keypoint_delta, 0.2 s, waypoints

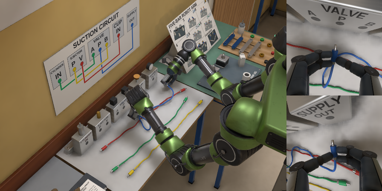R 115 1339 1453, -37 92 -15, 55 35 76, 5, tips 0 -11 126, 12 12 131, -12 11 130. L -35 1339 1243, -18 97 13, 52 -2 85, 6, tips 0 11 127, 12 -12 131, -12 -10 129. Base. Camera 1384, 0 70 72, 100 0 0

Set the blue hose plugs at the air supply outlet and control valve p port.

R480499514516506493510502485t500510494i500488494m500491495 L480499514512504486518503496t500489494i500511494m500508496 B500500500
